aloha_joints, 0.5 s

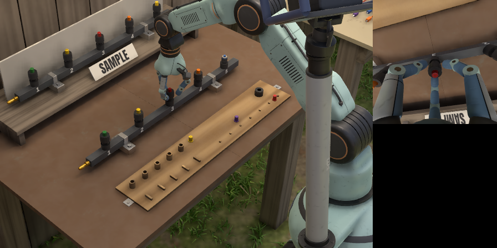R joints 0 36 79 1 55 -48, 566 0 897, 0 1 -100, 68 74 1, 36, tips 0 -26 146, 23 13 146, -23 13 147. Torso joints 236. Base. Camera -495 1148 2109, 49 -57 -65, -75 -66 2
[0.004, 0.627, 1.385, 0.012, 0.960, -0.837, 0.26, 0.000, -0.026, 0.146, 0.023, 0.013, 0.146, -0.023, 0.013, 0.147, 0.236, 0.000, 0.000, 0.000]

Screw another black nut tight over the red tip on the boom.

[0.001, 0.627, 1.385, 0.003, 0.961, -1.875, 0.25, 0.000, -0.026, 0.146, 0.022, 0.013, 0.147, -0.023, 0.013, 0.147, 0.236, 0.000, 0.000, 0.000]
